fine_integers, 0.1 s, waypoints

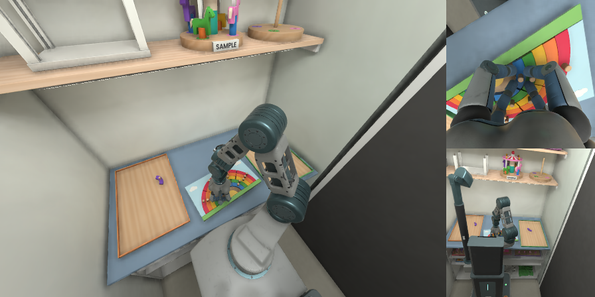R 344 -18 38, 0 0 -100, 93 37 0, 30, tips 0 -24 157, 21 0 157, 0 25 157, -22 0 157. Base. Camera 12 128 788, 62 -30 -73, -44 -90 0
34403,-1794,3766,17610,26006,35,2952,0,-2354,15706,2132,0,15709,0,2498,15717,-2202,0,15713,0,0,0

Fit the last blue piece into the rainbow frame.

34646,-1560,5352,17609,26006,36,1361,0,-1573,15411,985,0,15259,0,1244,15268,-1066,0,15265,1,0,-6
